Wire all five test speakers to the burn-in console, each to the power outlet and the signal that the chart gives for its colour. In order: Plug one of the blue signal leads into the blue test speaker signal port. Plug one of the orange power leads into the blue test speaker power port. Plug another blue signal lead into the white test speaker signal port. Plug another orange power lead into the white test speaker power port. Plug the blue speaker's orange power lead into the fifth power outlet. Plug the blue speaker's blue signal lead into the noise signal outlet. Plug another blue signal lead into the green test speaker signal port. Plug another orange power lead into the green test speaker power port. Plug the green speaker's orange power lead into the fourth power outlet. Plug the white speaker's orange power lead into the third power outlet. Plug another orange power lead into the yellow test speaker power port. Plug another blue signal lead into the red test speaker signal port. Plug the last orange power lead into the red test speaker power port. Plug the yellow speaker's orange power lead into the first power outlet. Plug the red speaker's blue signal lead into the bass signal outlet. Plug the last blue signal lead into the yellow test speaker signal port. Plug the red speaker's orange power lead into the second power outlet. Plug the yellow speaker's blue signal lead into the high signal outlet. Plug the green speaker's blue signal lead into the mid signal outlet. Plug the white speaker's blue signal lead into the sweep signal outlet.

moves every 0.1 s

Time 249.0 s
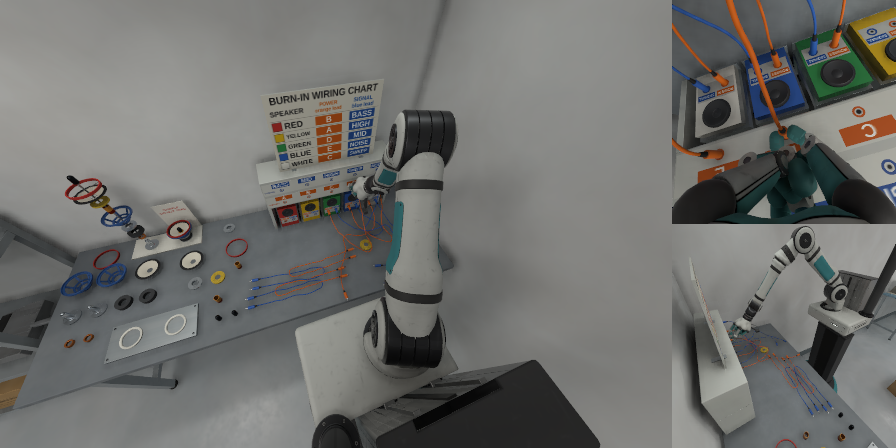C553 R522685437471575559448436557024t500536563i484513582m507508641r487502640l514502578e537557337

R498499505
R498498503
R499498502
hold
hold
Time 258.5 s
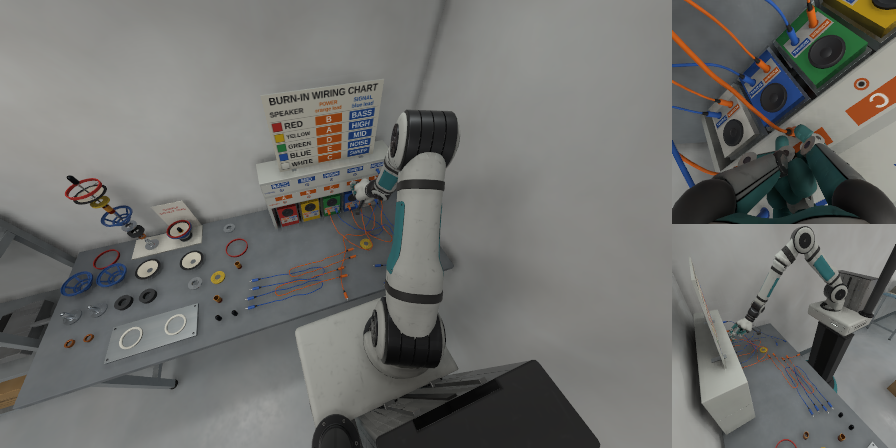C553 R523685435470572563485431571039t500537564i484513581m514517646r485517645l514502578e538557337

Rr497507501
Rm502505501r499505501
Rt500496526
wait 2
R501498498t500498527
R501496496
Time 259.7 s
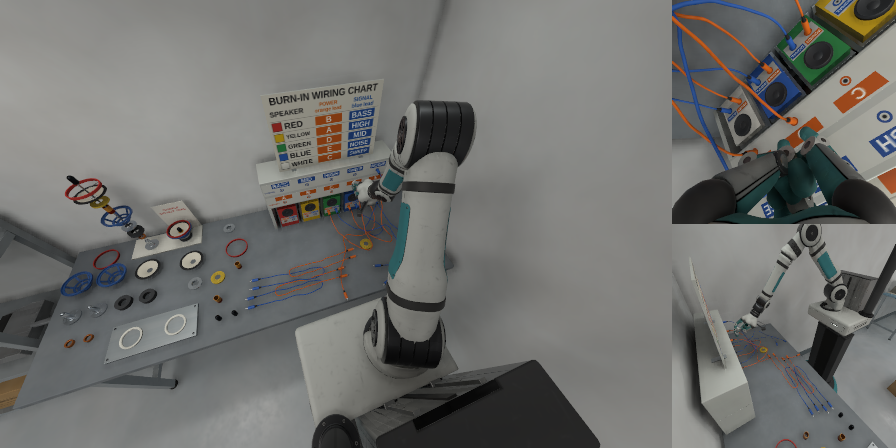C553 R525678425472572563489432573047t500537564i484513581m517523647r483523646l514502578e538550330

R500494463493516504500
R495504459487523508500t500497526
R490511458483528510500
R489514462483529510500
R490513465484528509500
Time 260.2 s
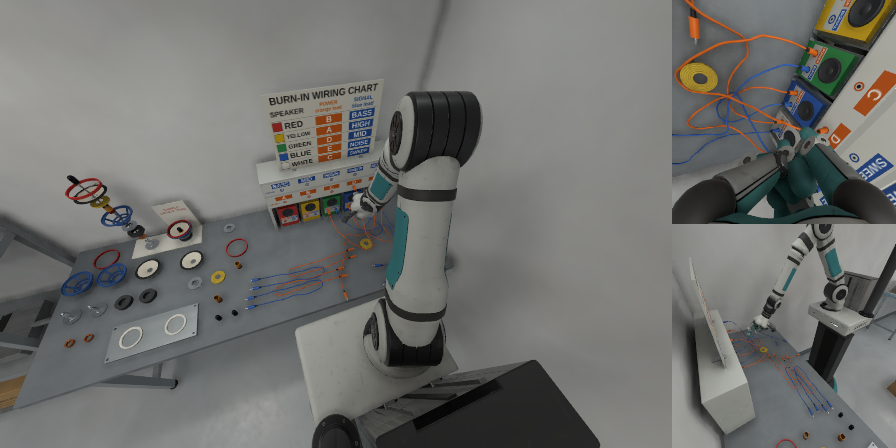C553 R522682405487584553535454582047t500537564i484513581m517523647r483523646l514502578e532542320

R492512468486526508500
R493510473488522505500
R494510476490518504500
R494509479491517503500t500496526
R495509479492517502500
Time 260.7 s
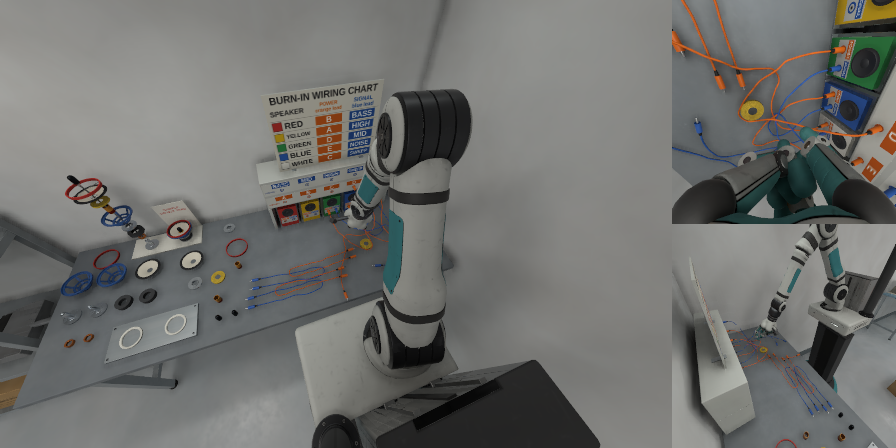C553 R519688392497592538567474569046t500536563i484513581m517523647r483523646l514502578e528541318

R494510477492518502500t500497526
R493511474492521500500
R493512473492523499500
R492512472492525499500
R491516466491530498500
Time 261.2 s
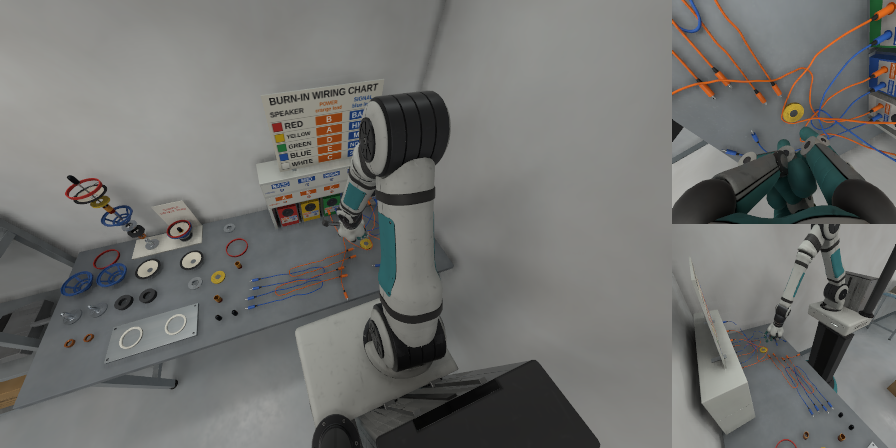C553 R515694377510597522590482539047t500537564i484513581m517523647r483523646l514502578e522543319

R489519459489536495500t500497526
R489521456487540493500
R489521456487542492500t500496526
R491521458487542492500
R492520460486541491500t500497526
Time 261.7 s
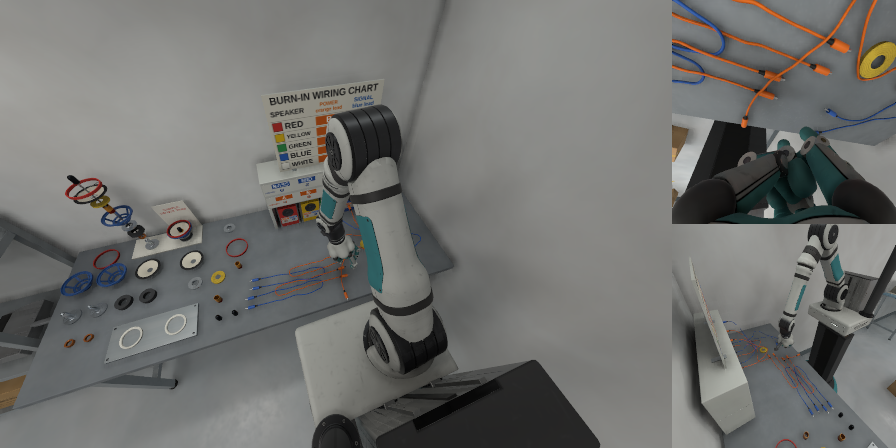C553 R510706354527595485591469473046t500536563i484513581m517523647r483523646l514502578e510551326

R493519462486541491500
R494519464485540490500
R496517468485537490500
R497515472486533491500
R498511479490525493500t500497526
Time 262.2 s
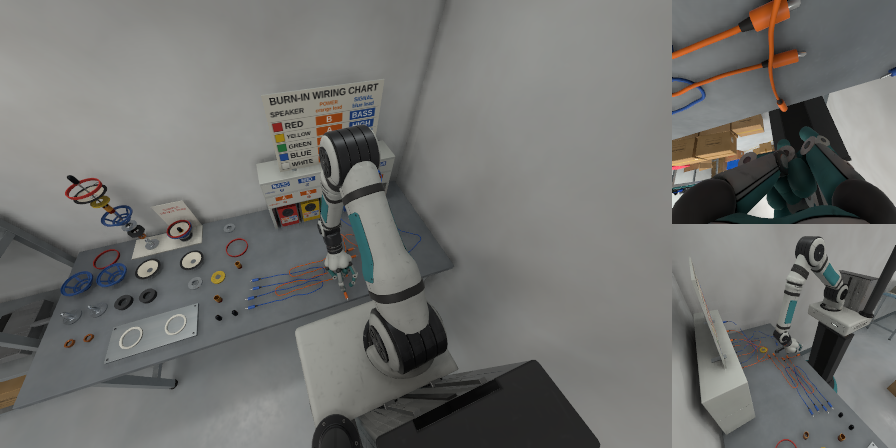C553 R507715335521581445551443435047t500537564i484513581m517523647r483523646l514502578e506566339

R499507486493516496500
R500503494496509498500t500496526
hold
Rt500497526
hold
R501500499
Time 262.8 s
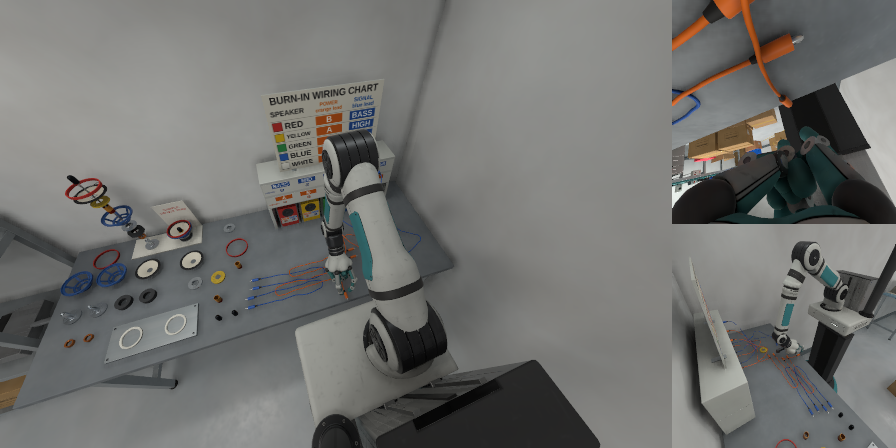C553 R506716333517578439542439433047t500536563i484513581m517523647r483523646l514502578e507570342

R502504501
R503509503
R503516505500501501500t500497526
R503521506501502501500
R502520504t500496526
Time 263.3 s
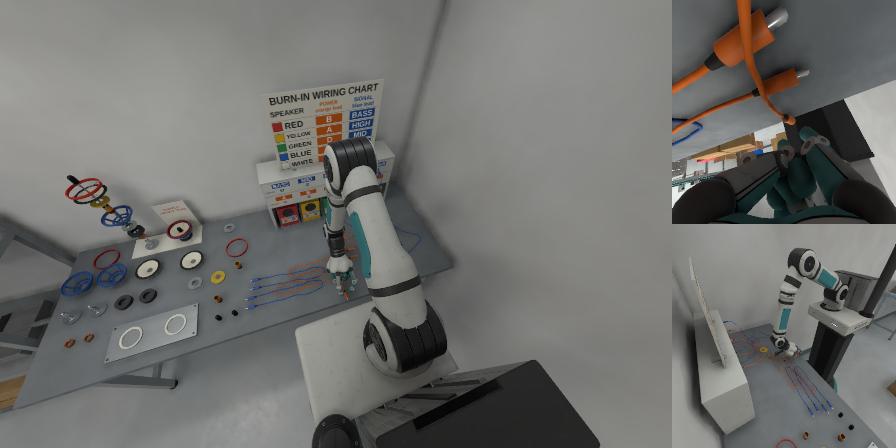C553 R507724335515578439541439432047t500537564i484513581m517523647r483523646l514502578e507576346

R501516502
R501511500t500497526
R501506499
hold
hold
R501499500
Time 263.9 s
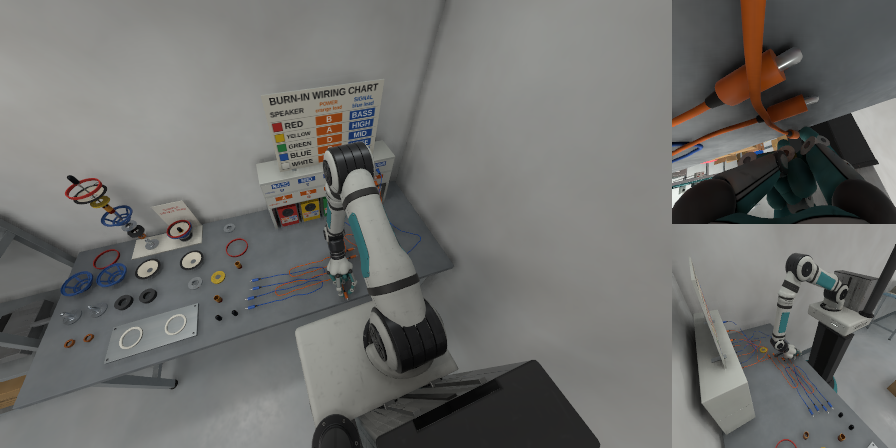C553 R507728336515578440541440432047t500537564i484513581m517523647r483523646l514502578e506580348

Rt500497526
Rt500497526m495493500r505493500
Rt500496526m495493501r505493501
Rm492489496r508490497
Rt500497526m490487493r509488494
Rm490486491r510487492
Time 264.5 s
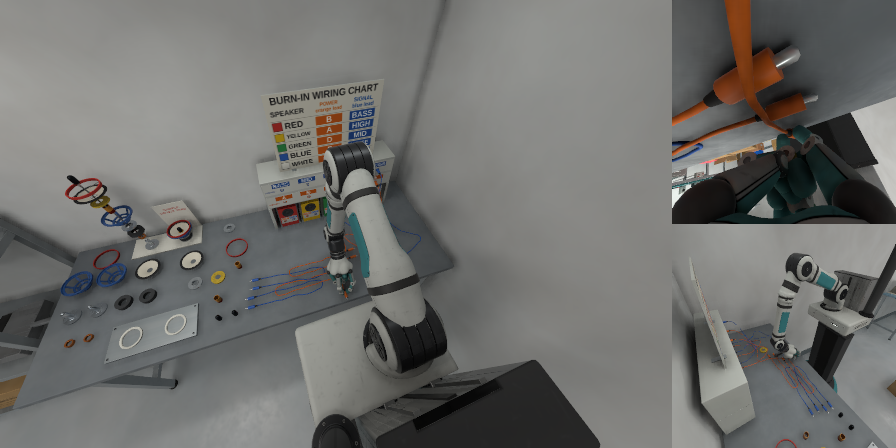C553 R507728336515578440541439432031t500536563i484513581m511515645r489512644l514502578e506580348

Rm492489493r511488491
Rr514490490
Rr517492489
Rt500497526r519494489
Rr518494488
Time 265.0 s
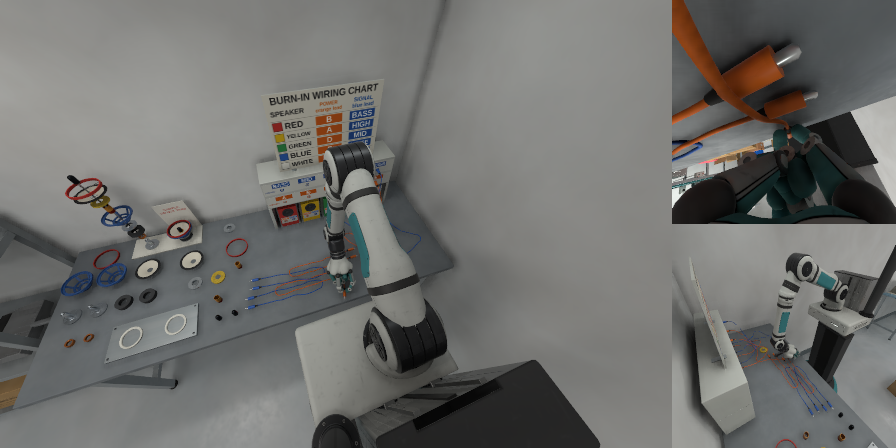C553 R507728336515578439541439432025t500537564i484513581m512512644r493502639l514502578e506580349

Rt500496526r518495488
Rr517495489
Rt500497526r514498493
Rr507495497
Rm503504499r499498503
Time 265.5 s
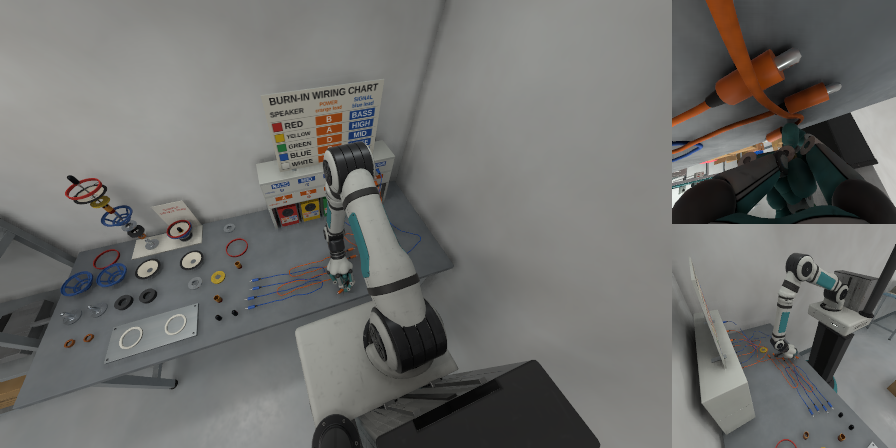C553 R507728336515578440541439432024t500537564i484513581m506509641r512495628l514502578e506580348

Rm505507500r487509512
Rm505507500r488506508
Rt500498526m505507499r486505508
Rm505507499r484504507
Rt500498526m505507499r483505507
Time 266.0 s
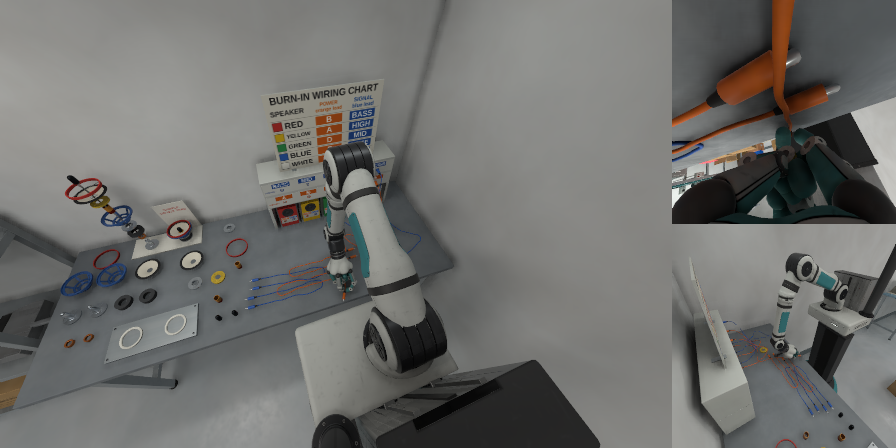C553 R507728336515578440541440432026t500537563i484513581m513518640r497500637l514502577e506580348

Rm506508501r484506507
Rm505506501r489511507
Rr496516507
Rm501502501r501518505
Rm499499503r499514502
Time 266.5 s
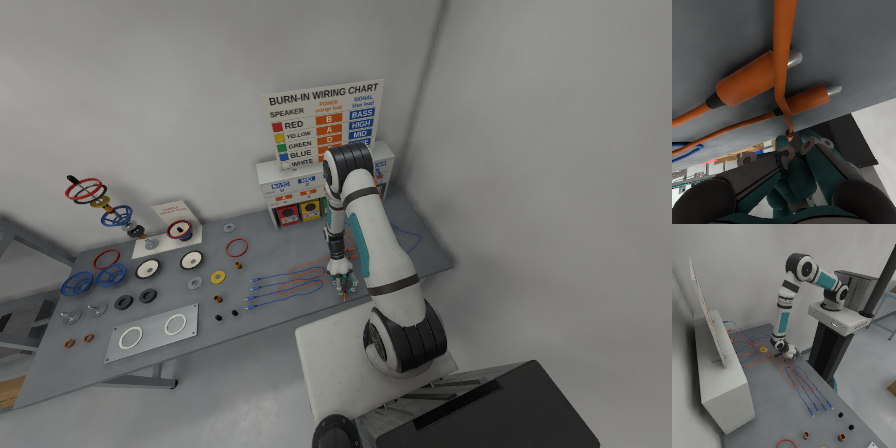C553 R507728336515578440541440432045t500537564i484513581m518525641r486518647l514502577e506580348

Rm498498503
Rm499498503
Rm499499503r499501500
R501498499
R501495499
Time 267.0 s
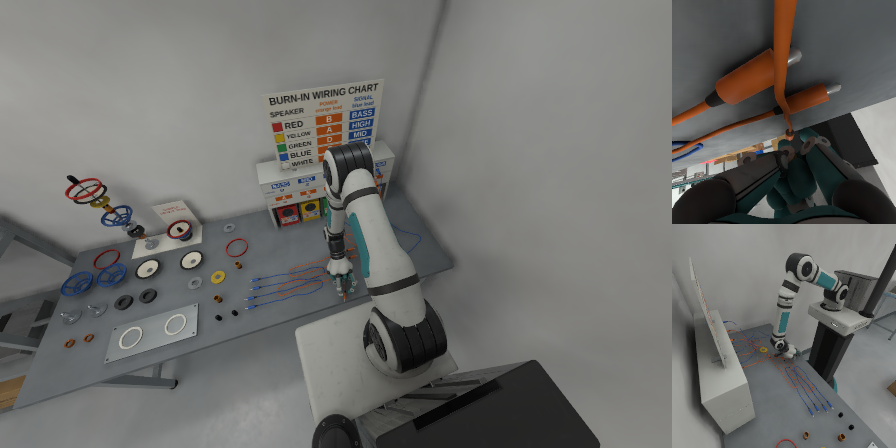C553 R507727335515578440541440432048t500538564i484513581m517524646r484523647l514502578e506580348

R501490499t500496525
R501485499t500496525
R501481499
R501478499499501499500
R501480499
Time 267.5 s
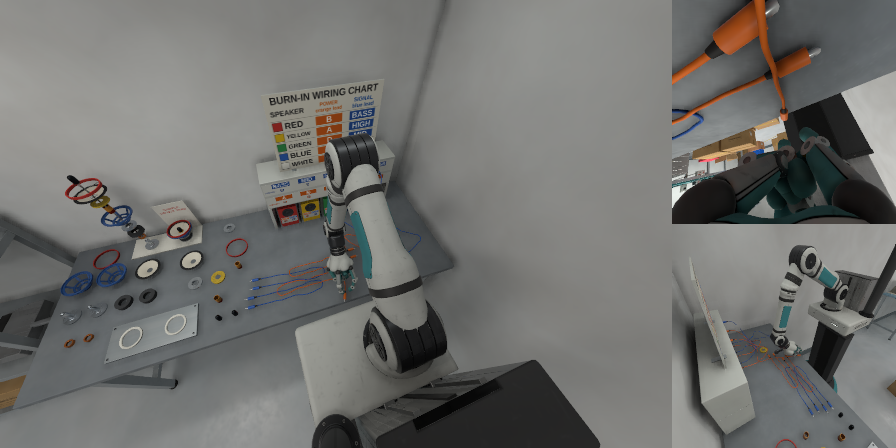C553 R507719335515578439540439432047t500537563i484513581m517524646r484523647l514502578e508573345

R501486499
R501492499
hold
hold
hold
R503504499500507500500
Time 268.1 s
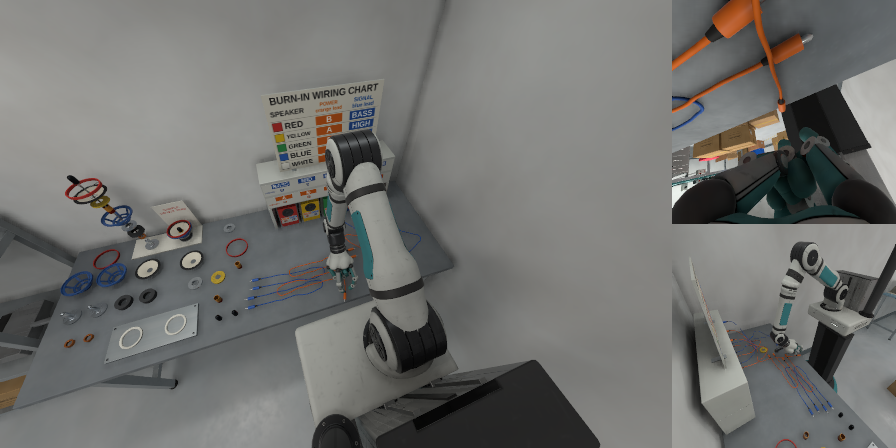C553 R507716335515578439540439432047t500538564i484513581m517524646r484523647l513502578e508570343

R504509498500515501500t500496526
R505516498500522501500t500497526
R506521498501525500500
R505521498501519500500
R502517498500511500500
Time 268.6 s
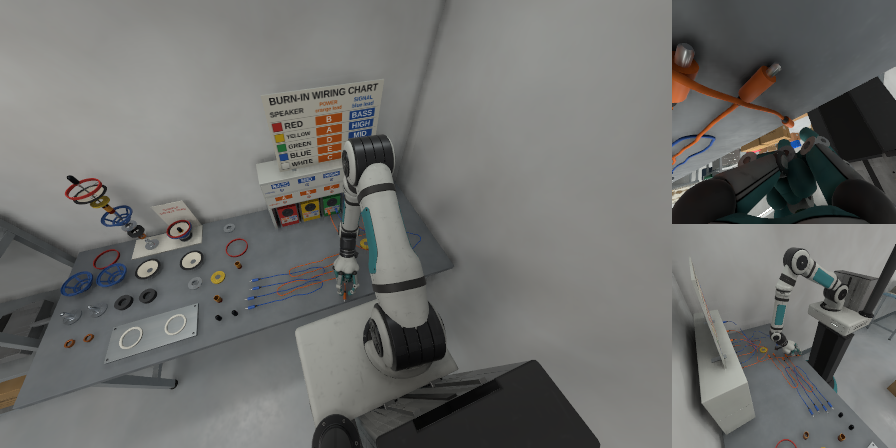C553 R508725334493578438514439422047t500537564i484513581m517524646r483523647l514502578e517577350

R500512499
R501507499
hold
Rt500496526
hold
Rt500497526
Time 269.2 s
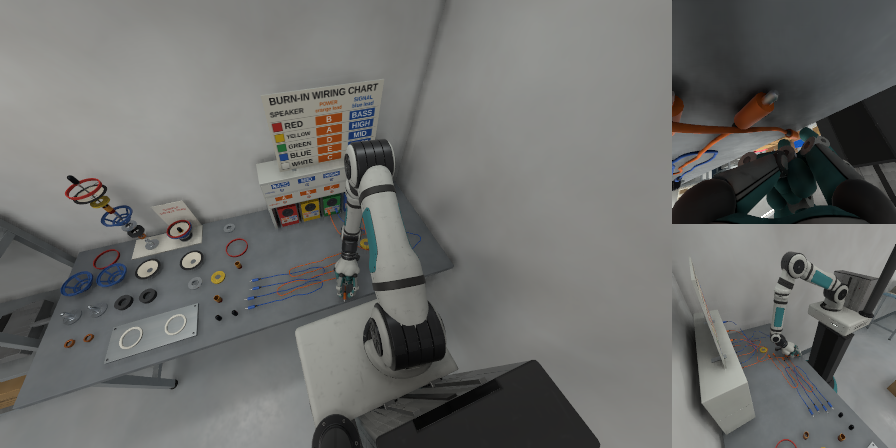C553 R508728334491578438511439422046t500536563i484513581m517524646r483523647l514502578e518580351

Rm495493501r505493501
Rr505492500
Rm493489497r508489496
Rm491486493r509487493
Rt500497526m491486492r509487492
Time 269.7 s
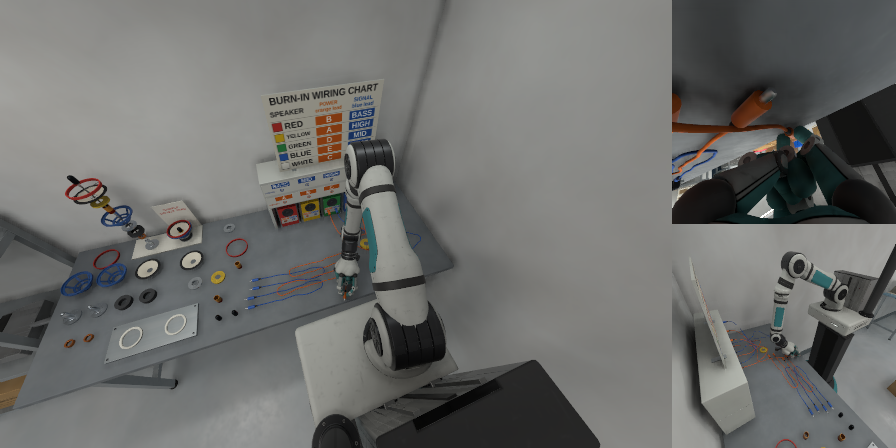C553 R508728334491578438511439422032t500537564i484513580m511516646r489512644l513502578e518580351

Rr510488491
Rt500496526m493490494r513489490
R500501501m494492495r513492491
Rt500497526r511496494
Rr509500497
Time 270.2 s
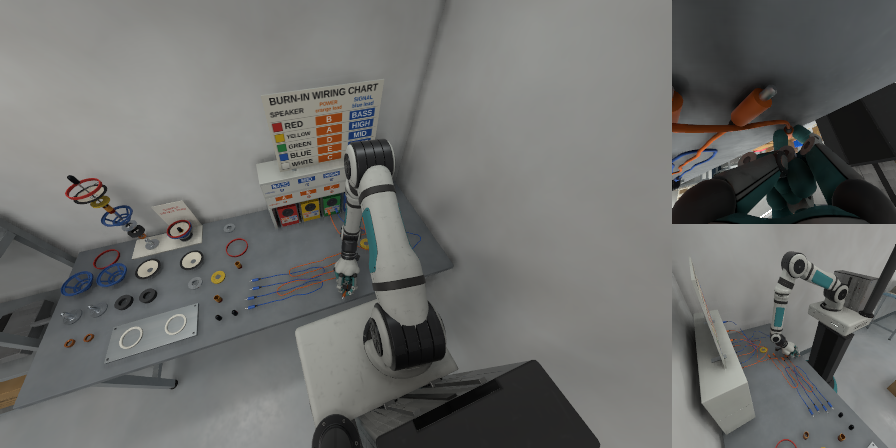C553 R508728334491578437511438422025t500536563i484513581m511514645r493503639l513502578e518580351

Rm493491494r507503499
Rm493490494r506504499
Rr506504500
Rt500497526m503504499r495507501
Rm505506499r495507500
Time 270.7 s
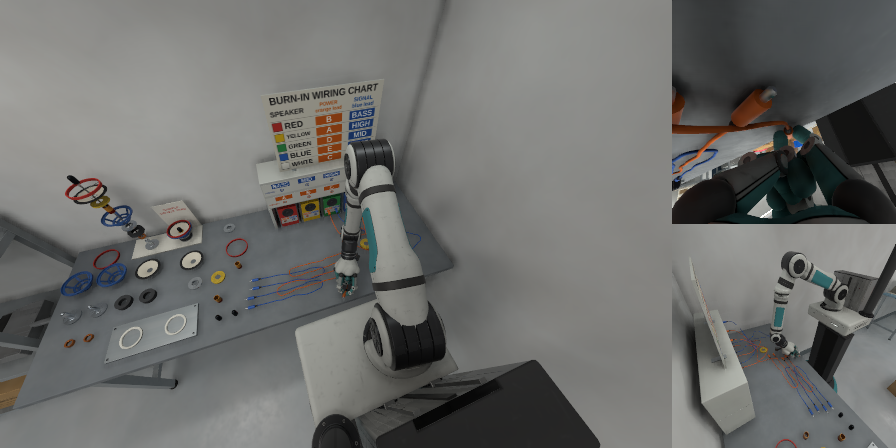C553 R508728334491578438511439422029t500538564i484513580m512515644r490506640l513502578e518580351

Rt500496526m505506499r495507500
Rm505506499r495507500
Rt500497526m505507501r495510502
Rm502504502r495513505
Rm500502503r497510506
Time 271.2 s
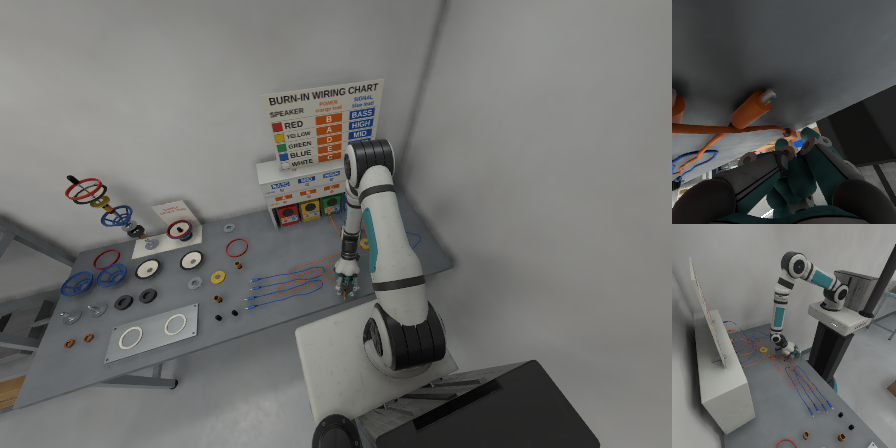C553 R508728334491578438511439422046t500537563i484513581m518524645r483520643l513502578e518580351

Rr499505504
Rr500502502
Rt500497526r501500501
hold
Rt500496526
hold
Rt500497526
R501497499
R501493499
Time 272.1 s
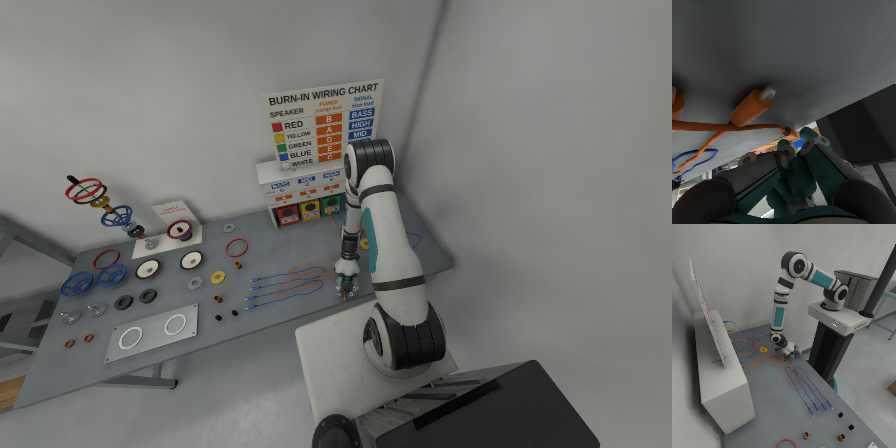C553 R508727334491578438511439422047t500537563i484513581m517523646r483523646l513502577e518580351

R501487499500502501500
R501482499500503501500
R501479499500504501500
R501479499500504501500
R501484498500504501500t500496526
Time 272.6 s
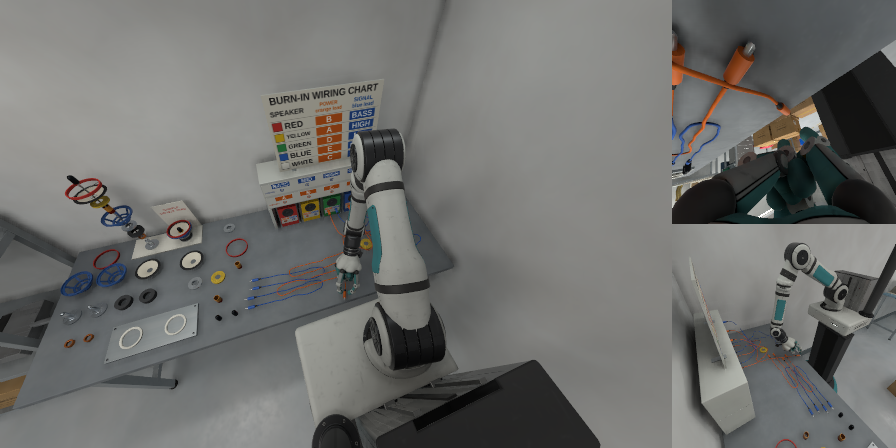C553 R508718334486578439507439421047t500537564i484513580m517523646r483523646l513502578e521571347

R501489498
R501494499500501501500t500497526
hold
hold
hold
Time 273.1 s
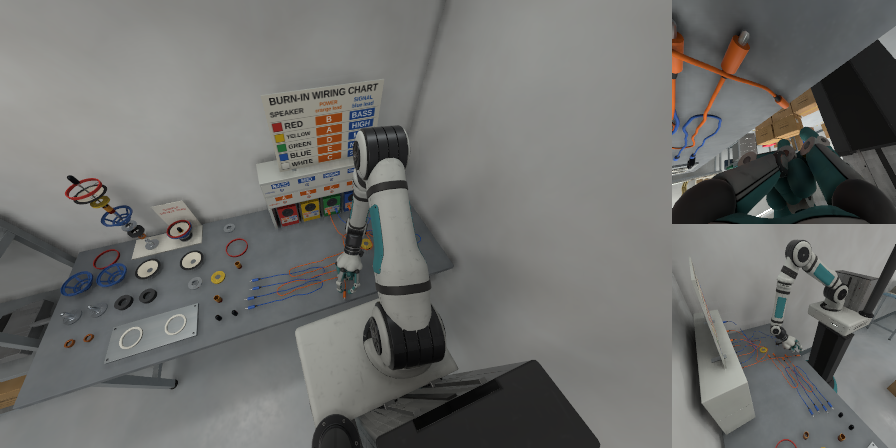C553 R508716334485578439507439421047t500537563i484513580m517523646r483523646l513502577e522569346

R501504501500502500500
R502510503500505499500t500497526
R503517505500506499500
R503521505500506500500t500496526
R503520503500505500500
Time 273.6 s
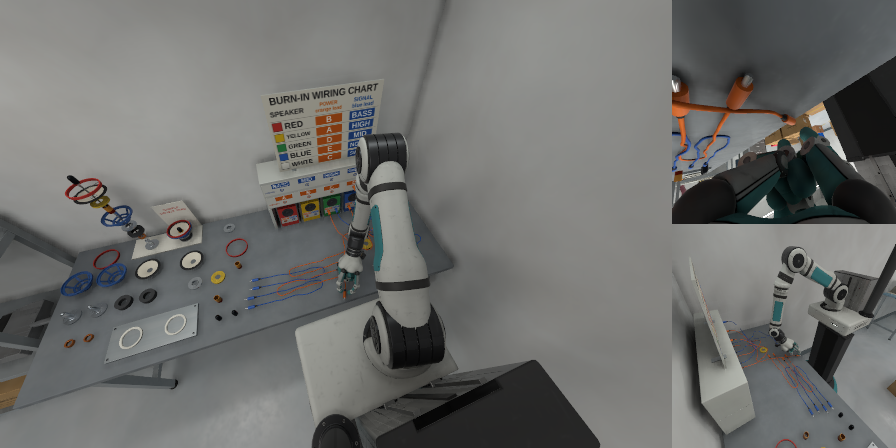C553 R509724336480578440499439421046t500536563i484513580m517523646r483523646l513502577e524575350

R502516501t500497526
R501510500
R500506499
hold
hold
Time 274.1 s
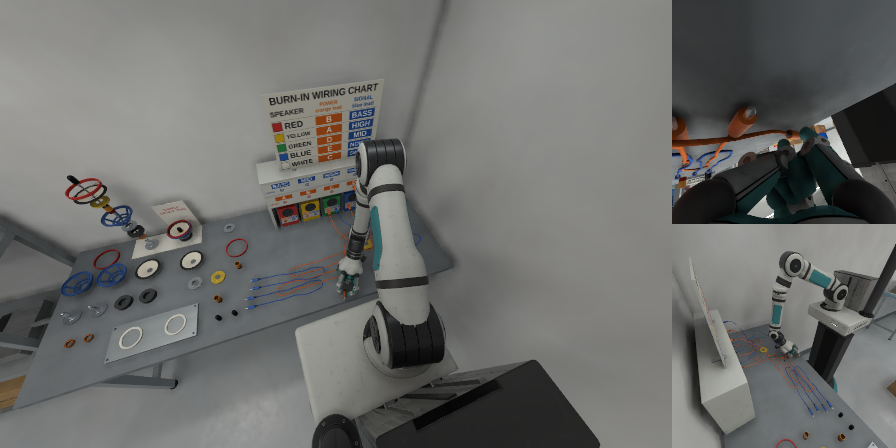C553 R509728336479578441498439421047t500537564i484513580m517523646r483523646l513502577e524580352

Rt500497526
hold
Rt500496526m495493501r505493501
Rr506492499
Rt500497526m492489496r508489496
Rm490486492r509487493
Rr509488493
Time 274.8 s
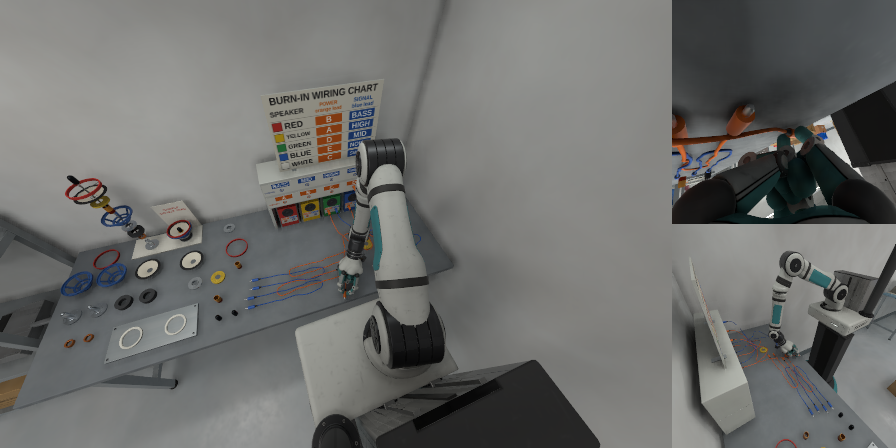C553 R509728336480578441498439421033t500537563i484513580m512517646r489513644l513502577e524580352

Rm493489494r510489493
Rr512491492
Rr514492491
Rr513495493
Rt500496526r512497494
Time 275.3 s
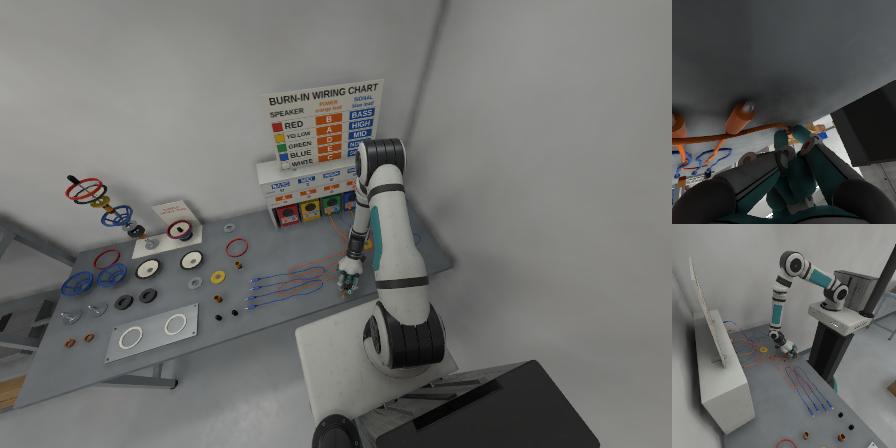C553 R509728336479578440498439421027t500537564i484513580m511514644r492505641l513502577e524580352

Rr511498495
Rm493492495r511499495
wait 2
R501499500
R501496500
R501488500501499500500
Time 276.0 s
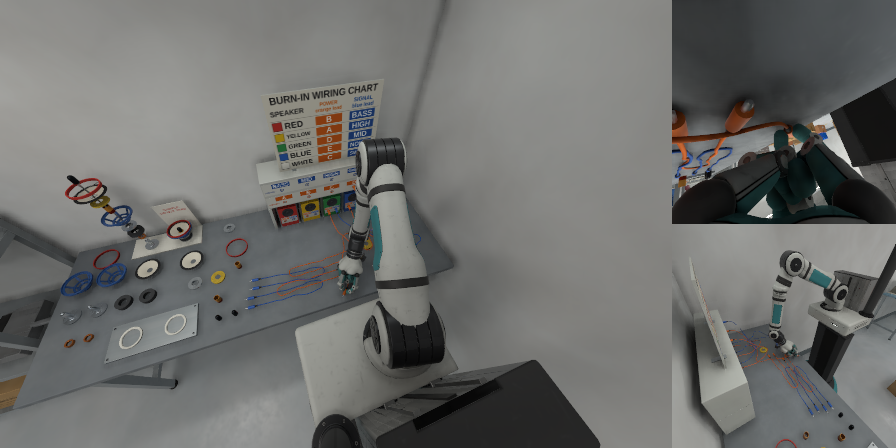C553 R509727336480578441498439421026t500537564i484513580m513511644r493504640l513502577e524579352

R501480501502496501500
R498473503506488502500
R496469505510479502500
R494467508514469503500
R493468510516461505500
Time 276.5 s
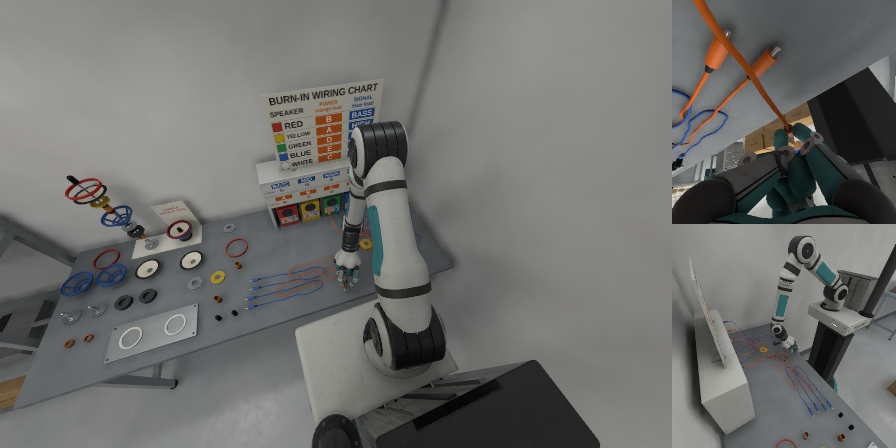C553 R508714339493585448524451416024t500536563i484513580m514511644r493503640l513502577e519563341

R492470510517457505500
R492471510517456505500
R493471511517457505500
R494471511516457505500
R494474513514457505500
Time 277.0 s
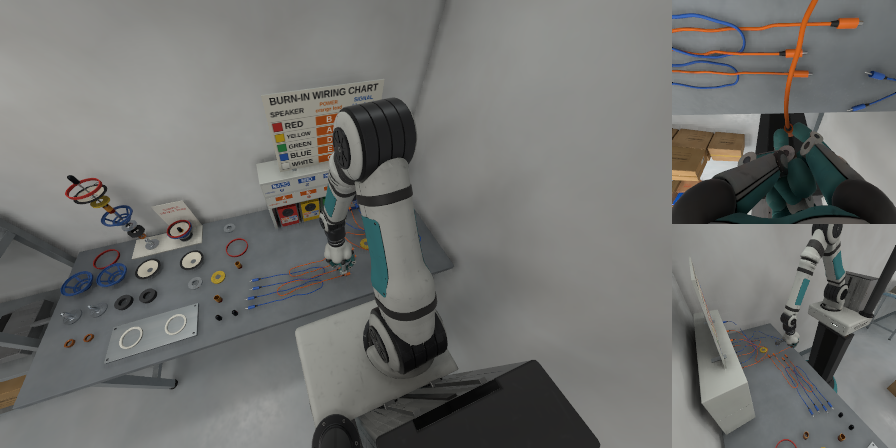C553 R504698346514597482585479451025t500537564i484513580m514511644r494503639l513502577e513545319

R494477517514457504500
R495481523514456503500
R495484527513456502500
R495486532512456501500
R495487535511456501500
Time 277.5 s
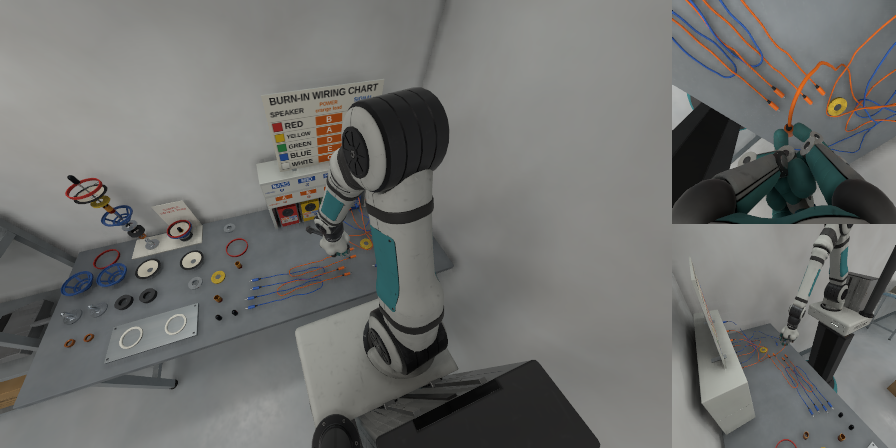C553 R500689360509598516596487526024t500536563i484513580m514511644r494502639l513502577e516537307

R496488535511458501500
R496489535511459500500
R496489536513458498500
R497489538514457495500
R498491528511467496500
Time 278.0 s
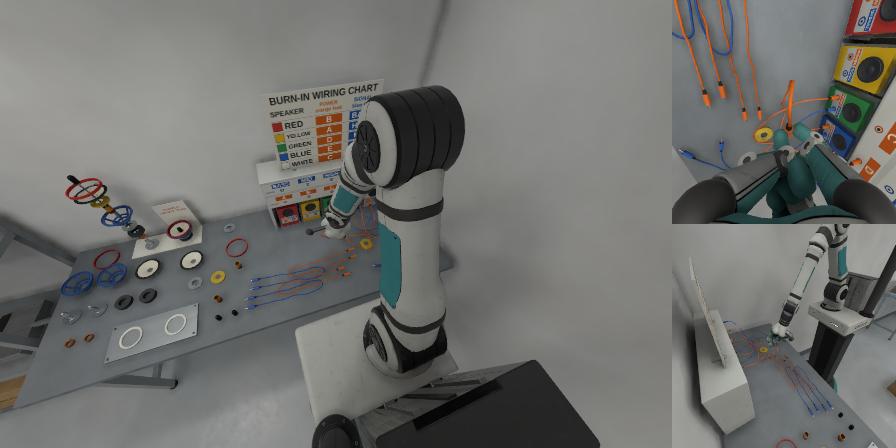C553 R497683380491592537550472582025t500537564i484513580m514511644r494502639l513502577e520537309

R500494516506483498500
R502496507503493499500
R502497505503496499500
R502498505503496499500
R502499505503496499500
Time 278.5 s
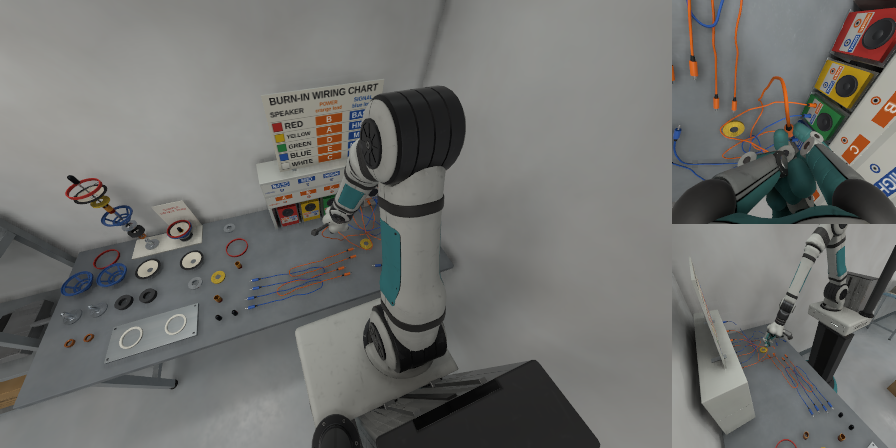C553 R496682386486590541532465588025t500537563i484513580m514511644r494502639l513502577e521538311

R501499504503496498500
R501498503503496498500
R501499503503496498500
R501499504503496499500
R501499504503496499500
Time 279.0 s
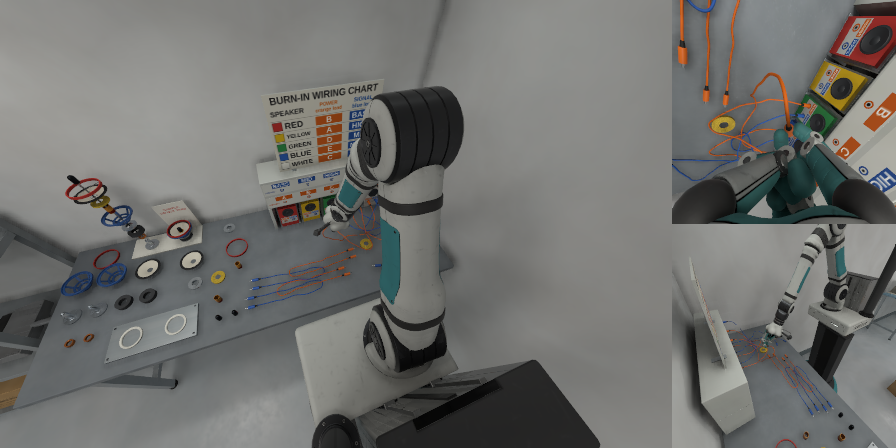C553 R496682389484589543524461589024t500536563i484513580m514511644r494502639l513502577e522539312

R501499504503495498500
R502499504503495498500
R502498504503496499500
R502498503502496499500
R501499503502495499500
